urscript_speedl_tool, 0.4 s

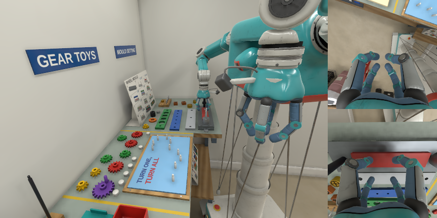R 235 406 986, 0 100 1, -84 1 -55, 59, tips 0 -36 123, 37 0 123, 0 37 123, -37 0 123. L 180 170 265, -1 100 0, -76 0 65, 21, tips 0 18 123, 18 0 123, 0 -17 123, -17 0 123. Base. Camera 477, -3 37 93, 100 7 0

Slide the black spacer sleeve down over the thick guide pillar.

speedl(in_tool([-0.150, 0.153, -0.003, 0.00, 0.02, 0.00]), a=5) # right
rq_move(182) # right
set_thumb([0.000, 0.013, -0.003]) # right
set_index([-0.014, 0.000, -0.004]) # right
set_middle([0.000, -0.014, -0.004]) # right
set_ring([0.014, 0.000, -0.004]) # right
speedl(in_tool([0.000, 0.000, 0.000, 0.00, 0.00, 0.00]), a=5) # left
rq_move(211) # left
set_thumb([0.000, 0.000, 0.000]) # left
set_index([0.000, 0.000, 0.000]) # left
set_middle([0.000, 0.000, 0.000]) # left
set_ring([0.000, 0.000, 0.000]) # left
set_base([0.000, 0.000, 0.000])
